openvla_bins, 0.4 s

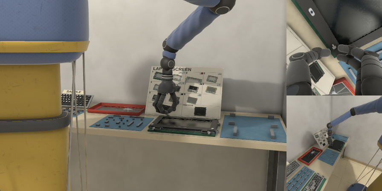R 125 93 1795, -1 98 18, -78 11 -61, 17, tips 0 -21 158, 15 19 160, -15 19 160. Base. Camera 442, 0 -98 -18

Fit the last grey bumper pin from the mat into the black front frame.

128 131 128 128 128 128 28 128 128 128 128 128 128 128 128 128 128 128 128
